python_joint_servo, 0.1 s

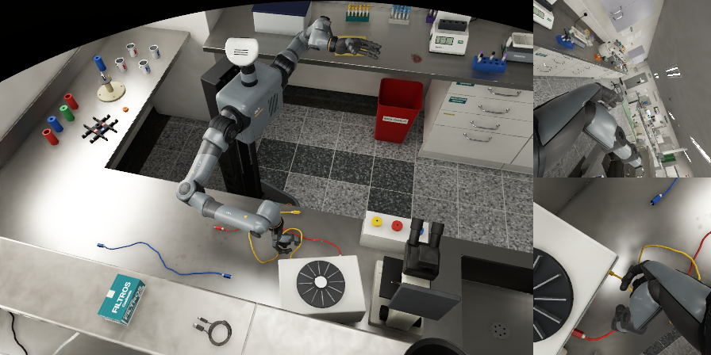R joints 4 72 5 97 -106 83 -25, 543 -412 152, 73 36 -59, -46 -38 -80, 15, tips 17 24 108, 26 68 109, 6 44 75, -13 40 67. L joints -27 70 78 144 -116 63 -32, 415 313 543, 88 -45 17, -48 -85 23, 96, tips 17 13 122, 29 -106 123, 6 -107 125, -18 -107 121. Torso joints 742. Base. Camera 889 -934 1520, -38 44 -82, 81 58 -7
right.servo_j([0.066, 1.254, 0.096, 1.699, -1.846, 1.452, -0.437])
right.gripper.move(0.015)
right.move_thumb(0.017, 0.024, 0.108)
right.move_index(0.026, 0.068, 0.109)
right.move_middle(0.006, 0.044, 0.075)
right.move_ring(-0.013, 0.040, 0.067)
left.servo_j([-0.471, 1.218, 1.362, 2.508, -2.031, 1.099, -0.558])
left.gripper.move(0.096)
left.move_thumb(0.017, 0.013, 0.122)
left.move_index(0.029, -0.106, 0.123)
left.move_middle(0.006, -0.107, 0.125)
left.move_ring(-0.018, -0.107, 0.121)
torso.move(0.742)
base.move(0.000, 0.000, 0.000)

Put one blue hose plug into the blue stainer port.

right.servo_j([-0.221, 1.257, 0.320, 1.770, -1.804, 1.358, -0.666])
right.move_middle(0.006, 0.043, 0.075)
left.servo_j([-0.471, 1.218, 1.362, 2.507, -2.031, 1.100, -0.558])
